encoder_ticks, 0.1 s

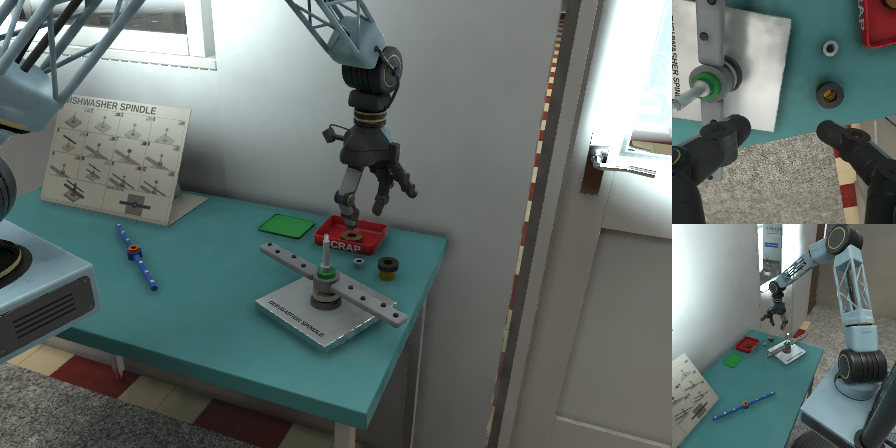R joints 47 37 33 102 -26 49 2, 672 -249 183, -1 0 -100, 100 -6 -1, 59, tips 0 -42 176, 30 125 157, 0 40 178, -30 122 159. Torso joints 520. Camera -197 -794 669, 73 52 -45, 58 -81 1
2579,2472,2425,3210,1754,2608,2070,59,0,-42,176,30,125,157,0,40,178,-30,122,159,520

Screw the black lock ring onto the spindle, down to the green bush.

2548,2541,2412,3144,1718,2606,2058,60,0,-43,176,30,124,158,0,41,178,-30,126,155,520
